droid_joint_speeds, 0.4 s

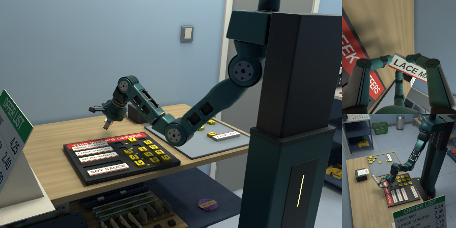R joints -30 34 95 4 -103 66, 621 232 876, 79 -16 -59, 38 -63 67, 37, tips 0 -26 151, 23 14 151, -24 14 152. Torso joints 548. Base. Camera -674 781 1377, 79 -52 -32, -54 -84 5

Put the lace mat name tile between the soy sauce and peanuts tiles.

[-0.40, 0.10, -0.01, 0.34, 0.02, 1.63, 0.85, 0.000, 0.000, 0.000, 0.000, 0.000, 0.000, 0.003, 0.002, -0.003, 0.000, 0.000, 0.000, 0.000]
